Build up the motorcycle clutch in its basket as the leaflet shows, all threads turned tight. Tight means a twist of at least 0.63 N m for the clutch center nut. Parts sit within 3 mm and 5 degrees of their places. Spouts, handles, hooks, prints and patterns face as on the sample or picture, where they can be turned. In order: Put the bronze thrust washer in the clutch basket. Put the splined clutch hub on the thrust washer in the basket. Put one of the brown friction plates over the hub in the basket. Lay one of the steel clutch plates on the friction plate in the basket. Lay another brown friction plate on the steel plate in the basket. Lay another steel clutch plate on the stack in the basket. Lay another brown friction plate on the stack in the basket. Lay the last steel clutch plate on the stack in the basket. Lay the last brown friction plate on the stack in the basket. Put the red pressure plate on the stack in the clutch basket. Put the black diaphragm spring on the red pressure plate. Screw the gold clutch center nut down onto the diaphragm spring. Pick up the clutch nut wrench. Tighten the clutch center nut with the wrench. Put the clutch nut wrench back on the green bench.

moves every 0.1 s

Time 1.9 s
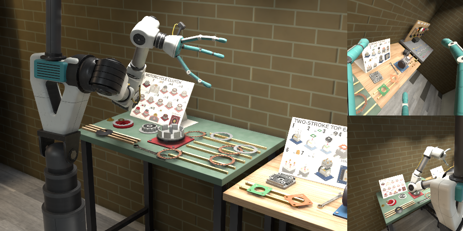C519 R541601698593529478478496402175t500404700i583548700m417548700e450652759

R498499499
R498497500
R498495502e509504498
R499490506499499499500e517507496
R499486509498499498500e525509493
R499479514497499497500e532508492
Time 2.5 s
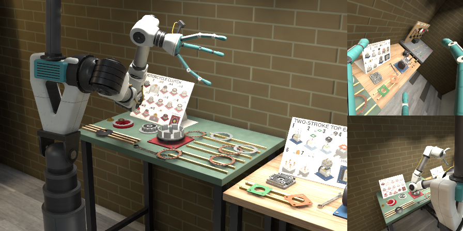C519 R541599700593528478479495402175t500404700i583548700m417548700e455653759

R498473519497498496500e539506490
R496466524496498495500e535500493
R494460529495498494500e522493498
R490454534493499494500e509489504
R486449538491500492500
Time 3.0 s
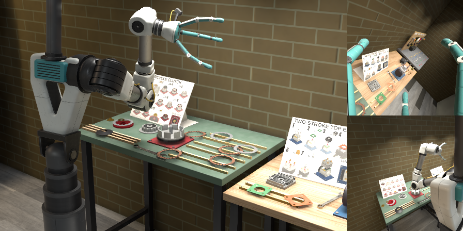C519 R540584710595521479480490402175t500404700i583548700m417548700e466652757

R482447541489502491500e513489502
R479448543487503490500e520492498
R475451545485506489500e521496496
R472455547483510488500e515500495
R470462547481514487500e511507493
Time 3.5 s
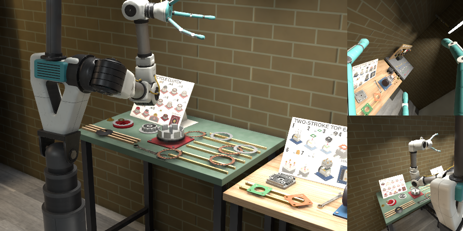C519 R533564726596505472473477406175t500404700i583548700m417548700e472648758

R472471547479517486500e509515490
R478483543478520485500e514523483
R485494537478522485500e523528476
R493505529478523485500e533530468
R501513522477523486500
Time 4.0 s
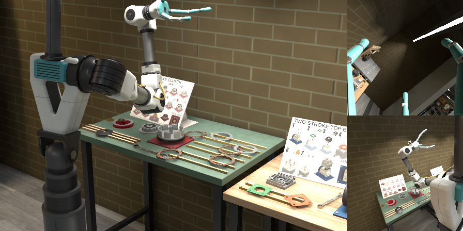C519 R522553744580471448440459431175t500404700i583548700m417548700e479656751

R509519515477523487500
R514522509476522488500
R518524503476522488500
R521526498475522489500
R522525493474522489500
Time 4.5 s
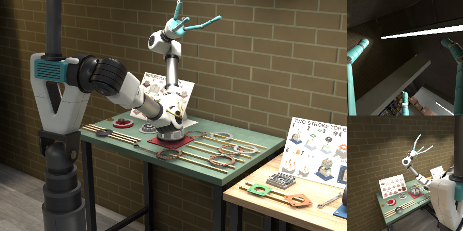C519 R527561748553439441416455471175t500404700i583548700m417548700e497669729

R521524490473521490500
R519521488473520490500
R516518489473519490500
R512514490472518490500
R508511492472517490500
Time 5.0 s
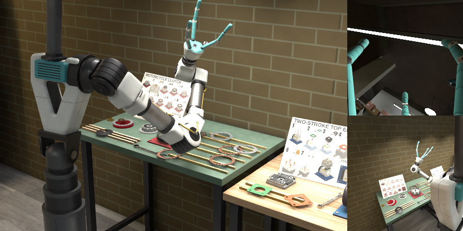C519 R534568745527412460407465514175t500404700i583548700m417548700e512675696

R504508496471517489500
R500505500471516489500
R497504506471515488500
R493503510471514488500
R489504516471514487500
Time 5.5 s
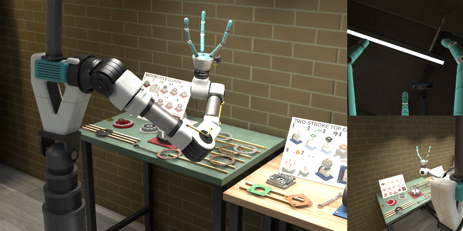C519 R533571748506400497411494545175t500404700i583548700m417548700e522667664

R485505520470514487500
R482507525470513486500
R480509529470512486500
R479513532471512485500
R479517535471512485500
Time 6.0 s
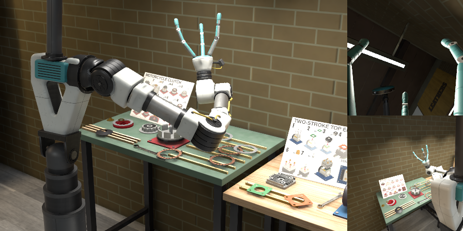C519 R526575761490409540423533555175t500404700i583548700m417548700e529647643

R480519534472512485500
R481521533474511485500
R484521529477510486500
R487520525480509488500
R490517520483507490500
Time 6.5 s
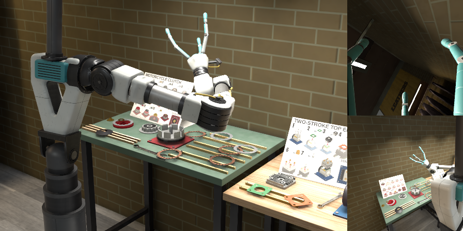C519 R518586777482432571442566548175t500404700i583548700m417548700e533628636

R492514516486506492500
R494511512490504494500
R496507508493503496500
R498504504
hold
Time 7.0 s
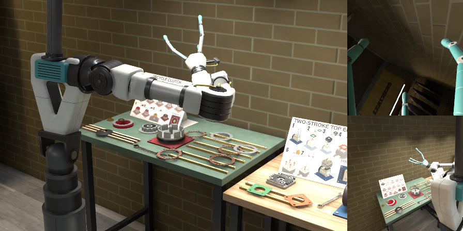C519 R516592782482445582451577541175t500404700i583548700m417548700e533620635

hold
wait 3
R498498500
R497497500
R496497500
hold
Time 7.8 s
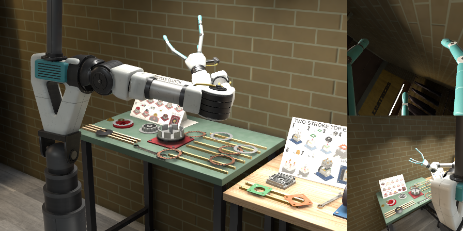C519 R516591782482446582451577541175t500404700i583548700m417548700e533619635

hold
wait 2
R498499501
R499500503499501499500
R500502505497502499500
R501503509496503499500
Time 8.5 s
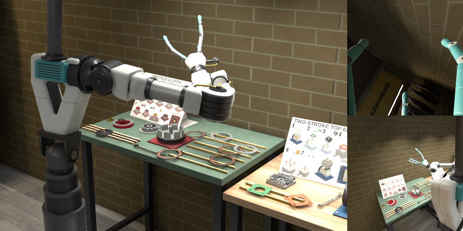C519 R516592784482447583452578540175t500404700i583548700m417548700e533620635

R501506512494504499500
R502508515492505499500
R502511518490506499500e501503504
R500513520488506499500e501505506
R498516523486506498500e502506508
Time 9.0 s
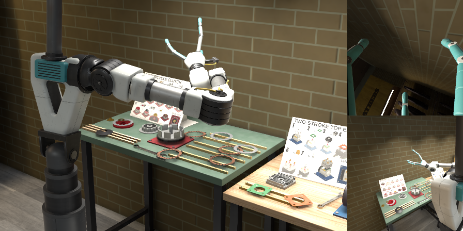C519 R518597791488458590456584533175t500404700i583548700m417548700e533624637

R497519524484506498500e503506509
R494522525483505496500e504505512
R491524524481504495500e504505514
R487525523480503494500e505503516
R484526521478502492500e506500516
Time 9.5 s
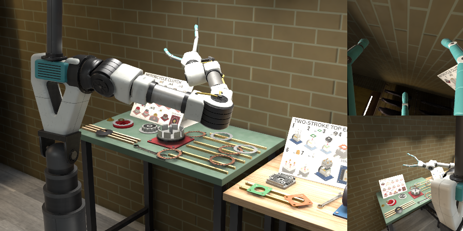C519 R516609802492484598464592512175t500404700i583548700m417548700e535629643

R481526518478501490500e506498519
R479525514477500488500e507493519
R479523509477499485500e507490519
R482520504476498483500e508487518
R486518498476497481500e507486517
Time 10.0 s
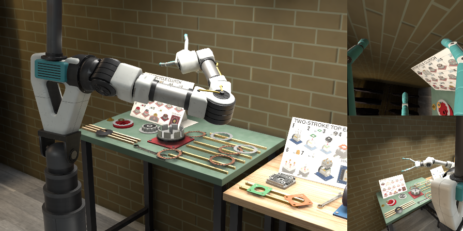C519 R509622807492518598483597481175t500404700i583548700m417548700e537628652

R490515493476496480500e507484516
R493513488477496479500e506482514
R495511484477495479500e506481512
R497509479477495479500e505480512
R499507475477495479500e504479512
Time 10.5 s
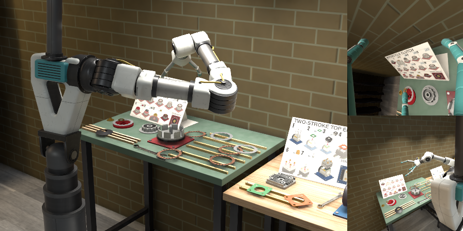C519 R508630801497551586513586450175t500404700i583548700m417548700e540621659

R501505472478494479500e503480510
R503502470478494480500e503479509
R504500468479494481500e502479508
R505498466480495483500e501480507
R506496466481495484500e501482504
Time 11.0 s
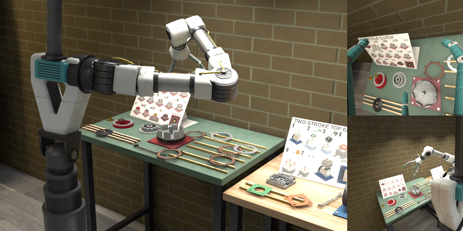C519 R511633786508573568540560430175t500404700i583548700m417548700e541612663

R506495466482496485500e501483502
R506493468483496487500e501484501
R506493471485497489500e500486501
R505493474487497490500e500488499
R504493477489497492500e499489499
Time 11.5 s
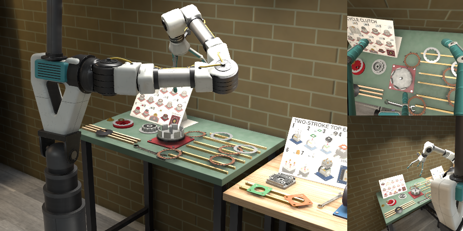C519 R515632772519584551552535422175t500404700i583548700m417548700e542605665

R503494480491498493500e499492498
R502494485493499495500e499493499
R501495490495499496500
hold
R499498498
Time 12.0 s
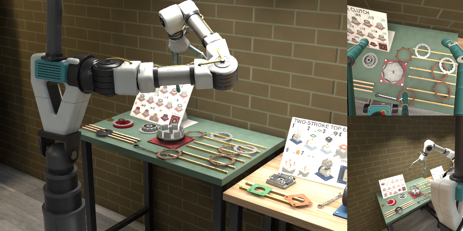C519 R516630767524586544556525421175t500404700i583548700m417548700e542602666

hold
hold
R494500500499501501500t500503500i497498500m503498500
R488502500498502501500t500509500i492496500m508496500
R477506500495503503500t500512500i490494500m510494500
R467510499493504504500t500511500i490494500m510495500
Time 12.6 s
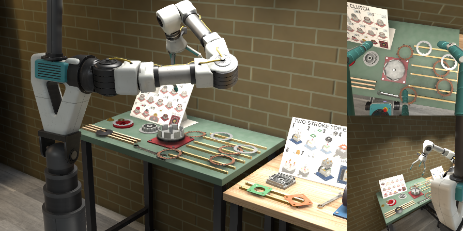C519 R512632767523588541553524419157t500415700i574543700m426543700e542602669

R458513499491505506500t500511500i490494500m509494500
R453514500490506506500t500511500i490495500m509494500
R451515500489507507500t500511500i490495500m509494500e497490540
R450516500489507507500t500511500i490494500m510495500e495486538
R453515499490506507500t500511500i491494500m510495500e493483532
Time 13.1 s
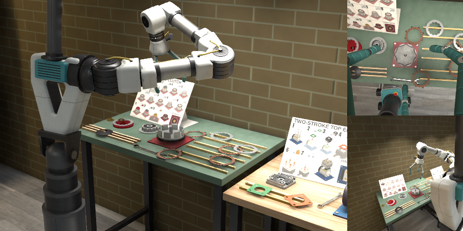C519 R492639765517595525544516411121t500433700i558533700m442534700e540598687

R457513499491506506500t500511500i490494500m510495500e493486530
R467510499493504505500t500511500i490494500m510494500
R477507499495503503500t500511500i490494500m510494500
R487503499t500512500i490494500m510494500
R494500499499501501500t500512500i490494500m510494500
